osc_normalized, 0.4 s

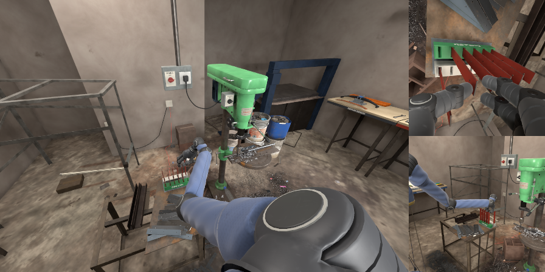R 894 -598 237, 42 30 -86, 28 85 44, 13, tips 0 -18 176, 15 17 178, -15 17 178. Base. Head -45 32. Camera 121 -71 1084, 60 -60 -53, -71 -71 0

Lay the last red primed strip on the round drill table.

[0.063, -0.074, 0.174, -0.311, 0.158, -0.095, 0.83, 0.000, 0.000, 0.000, 0.000, 0.000, 0.000, 0.000, 0.000, 0.000, 0.000, 0.000, 0.000, 0.000, 0.000]
